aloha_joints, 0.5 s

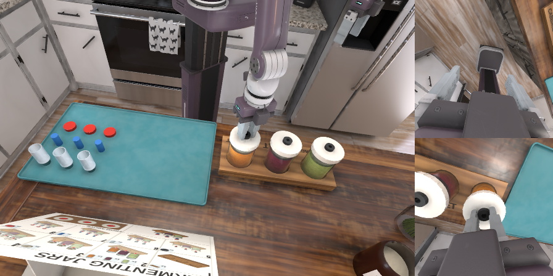R joints 20 33 39 88 -1 20 1, 416 -317 147, 0 -1 -100, -34 -94 1, 24. L joints -6 10 26 111 0 34 7, 384 152 299, 0 0 -100, 0 -100 0, 94. Torso joints 971. Base. Camera 664 -715 641, -46 45 -76, 63 77 8
[-0.112, 0.171, 0.446, 1.940, -0.002, 0.586, 0.114, 1.00, 0.343, 0.583, 0.674, 1.529, -0.017, 0.349, 0.016, 0.25, 0.971, 0.000, 0.000, 0.000]

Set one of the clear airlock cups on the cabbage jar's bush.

[-0.112, 0.169, 0.446, 1.941, -0.002, 0.586, 0.114, 1.00, 0.343, 0.578, 0.674, 1.532, -0.017, 0.351, 0.016, 0.42, 0.971, 0.000, 0.000, 0.000]
